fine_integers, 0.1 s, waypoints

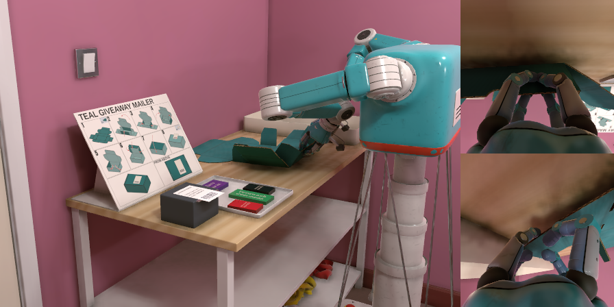R 398 -248 46, 40 -8 -91, 88 30 36, 7, tips 0 -1 124, 19 0 91, 0 19 91, -20 0 91. L 355 41 62, 60 0 -80, -56 71 -42, 1, tips 0 7 122, 7 0 122, 0 -7 122, -6 0 123. Base. Camera -304 1642 535, 50 -82 -27, -86 -52 0
39818,-24812,4583,16425,22013,2486,675,0,-116,12351,1934,0,9099,0,1899,9139,-1963,0,9103,35526,4082,6185,-9555,23396,-3238,68,0,687,12213,746,0,12249,0,-721,12230,-620,0,12300,0,0,0

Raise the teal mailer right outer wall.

39782,-25994,6388,16350,21986,2386,497,0,-18,12326,1875,0,9160,0,1890,9156,-1965,0,9119,35207,4103,4825,-9269,23021,-3352,0,0,-2249,9644,-3112,0,7972,0,3056,8060,3437,0,7767,-41,1,4
